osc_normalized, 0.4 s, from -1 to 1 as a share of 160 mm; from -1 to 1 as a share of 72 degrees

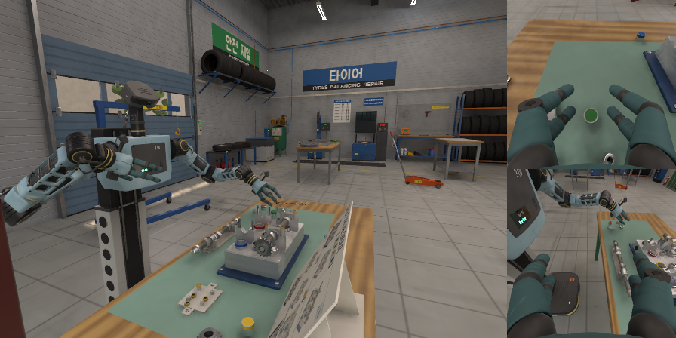R 323 -232 302, 4 88 -48, 100 -2 5, 112, tips 19 -66 131, 19 66 131, -19 66 131, -19 -66 131. L 600 323 88, 80 0 -60, 0 -100 0, 47, tips 19 32 131, 19 -32 131, -19 -32 131, -19 32 131. Base. Camera 1024 -863 463, -41 90 -17, 91 41 -1

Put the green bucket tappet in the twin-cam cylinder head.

[0.000, 0.000, 0.000, 0.000, 0.000, 0.000, -1.00, 0.000, 0.000, 0.000, 0.000, 0.000, 0.000, 0.000, 0.000, 0.000, 0.000, 0.000, 0.000, 0.018, 0.000, -0.216, 0.005, -0.004, 0.000, 0.14, 0.000, 0.000, 0.000, 0.000, 0.000, 0.000, 0.000, 0.000, 0.000, 0.000, 0.000, 0.000, 0.000, 0.000, 0.000]
